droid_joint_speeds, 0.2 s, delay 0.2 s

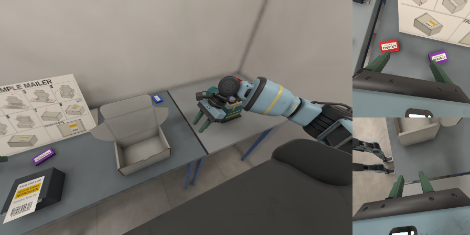R joints 77 62 -54 109 96 -79 128, 461 -257 909, -1 47 -88, 100 3 1, 40. L joints 105 69 -92 77 -105 48 17, 616 553 892, 53 10 -84, 5 -100 -8, 105. Torso joints 425. Base. Camera 178 -31 1334, 63 -27 -73, -39 -92 0

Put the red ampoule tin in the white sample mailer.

[-0.01, 0.01, 0.00, 0.00, 0.01, 0.01, -0.01, 0.64, -0.19, -0.17, 0.06, -0.55, 0.01, -0.25, 0.37, 0.05, 0.000, 0.000, 0.000, 0.00]
